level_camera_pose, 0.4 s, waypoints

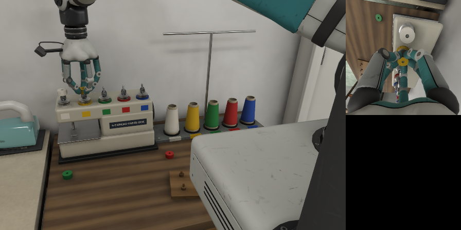R -265 299 790, 0 100 0, 48 0 88, 20, tips 0 -18 146, 15 -7 146, 11 13 146, -9 16 146, -18 -5 146. Base. Camera 524, 1 44 90, 100 -2 0
R434575448500600500548500588020t500500500i500500500m500500500r500500500l500500500 B500500500

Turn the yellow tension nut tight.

R434575448500600500598500521006t501514493i484513489m484484487r507479488l523503487
